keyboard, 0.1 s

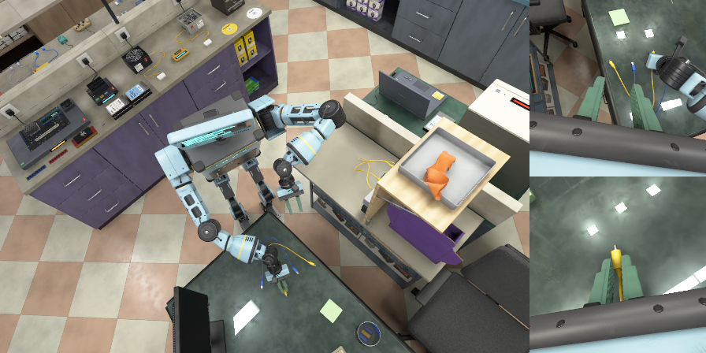R -145 1661 228, 23 75 -63, -94 0 -34, 12. L -58 1352 520, 20 73 -65, -96 0 -28, 34. Base. Camera 1677, -13 88 45, 99 14 0

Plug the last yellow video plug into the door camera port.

R> r6 x12 L> f4 s5 q2
